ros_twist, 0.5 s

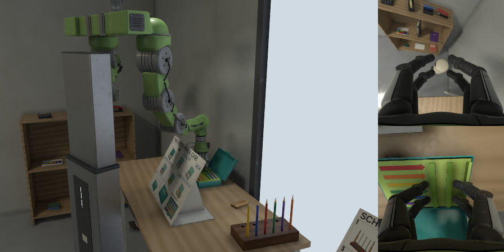R 504 -44 823, 0 1 -100, 42 91 1, 47, tips 19 -31 146, 18 31 146, -18 32 146, -18 -31 146. L 380 622 1321, 42 61 -67, 90 -35 25, 25, tips 18 21 147, 18 -20 147, -18 -20 147, -18 20 147. Base. Camera -743 -1280 1489, 66 71 -24, 73 -68 0

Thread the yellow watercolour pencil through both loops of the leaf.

right_twist: {linear: {x: 0.024, y: -0.175, z: 0.102}, angular: {x: -0.37, y: -0.21, z: 0.05}}
right_gripper: {position: 0.016}
right_thumb: {thumb_x: 0.000, thumb_y: 0.019, thumb_z: -0.001}
right_index: {index_x: 0.000, index_y: -0.019, index_z: -0.002}
right_middle: {middle_x: 0.000, middle_y: -0.021, middle_z: -0.002}
right_ring: {ring_x: 0.000, ring_y: 0.020, ring_z: -0.002}
left_twist: {linear: {x: 0.000, y: 0.000, z: 0.000}, angular: {x: 0.00, y: 0.00, z: 0.00}}
left_gripper: {position: 0.025}
left_thumb: {thumb_x: 0.000, thumb_y: 0.000, thumb_z: 0.000}
left_index: {index_x: 0.000, index_y: 0.000, index_z: 0.000}
left_middle: {middle_x: 0.000, middle_y: 0.000, middle_z: 0.000}
left_ring: {ring_x: 0.000, ring_y: 0.000, ring_z: 0.000}
cmd_vel: {linear: {x: 0.000, y: 0.000}, angular: {z: 0.000}}
